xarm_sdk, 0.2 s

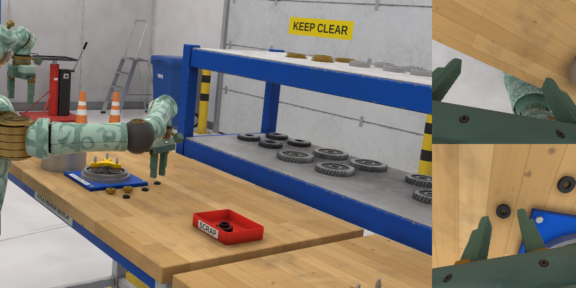R 625 -267 37, 0 1 -100, -99 -16 0, 36. L 510 338 198, 0 1 -100, 0 -100 -1, 110. Base. Camera -782 -1636 537, 76 62 -19, 64 -76 9
right.set_servo_cartesian([625.3, -266.7, 37.0, 180.0, 0.4, -80.8])
right.set_gripper_position(279)
left.set_servo_cartesian([510.4, 337.5, 197.9, -179.7, 0.2, 0.0])
left.set_gripper_position(850)
base.move(0.0, 0.0, 0.0)

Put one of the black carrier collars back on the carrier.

right.set_servo_cartesian([625.6, -267.1, 29.3, 180.0, 0.4, -80.8])
